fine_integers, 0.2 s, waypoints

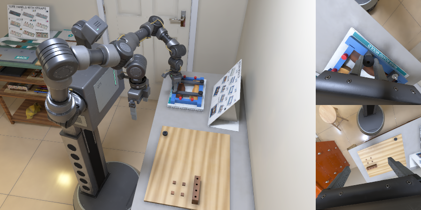R 364 -130 494, 0 0 -100, 0 100 0, 110. L 322 521 97, -1 0 -100, -58 81 1, 29. Base. Camera 735 -898 1282, -26 69 -67, 94 34 -1
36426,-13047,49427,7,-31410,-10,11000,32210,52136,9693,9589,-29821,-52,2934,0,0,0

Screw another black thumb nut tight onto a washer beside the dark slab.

36430,-13030,49427,7,-31411,-11,11000,32219,52154,9073,9582,-29821,-34,1886,2,0,3
